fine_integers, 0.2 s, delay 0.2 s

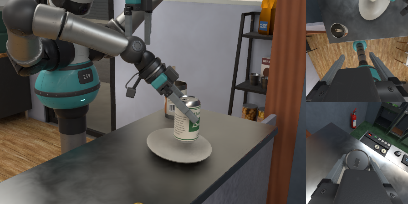R 536 -57 1343, 59 37 -72, 54 -84 1, 65. L 275 45 1488, 0 0 -100, 0 -100 0, 80. Camera 997 -873 1679, -56 77 -31, 81 59 1
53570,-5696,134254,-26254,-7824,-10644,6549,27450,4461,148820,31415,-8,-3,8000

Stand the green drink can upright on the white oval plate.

53856,-5559,132327,-26257,-7814,-10652,5556,27410,4500,148829,31417,128,3,4000
